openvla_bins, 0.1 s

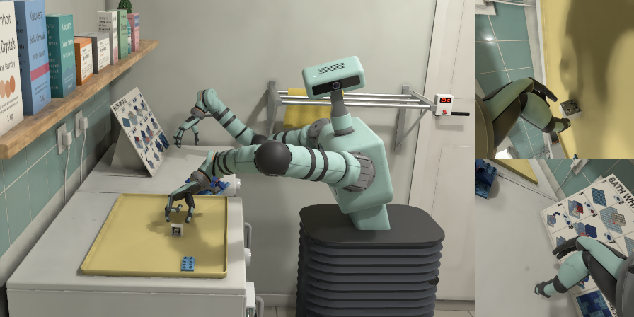R -204 -59 2188, -3 95 30, -85 13 -51, 64, tips 13 1 104, 18 78 105, 3 78 105. L -172 173 1543, -6 88 -46, 100 5 -4, 26, tips 13 -13 104, 12 -66 105, 6 -37 62. Base. Camera 1527, 4 -95 -30

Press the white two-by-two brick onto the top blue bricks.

128 128 128 128 128 128 204 128 128 128 128 128 128 128 128 128 128 133 127 128 128 128 83 128 128 128 128 128 128 128 128 128 128 128 128
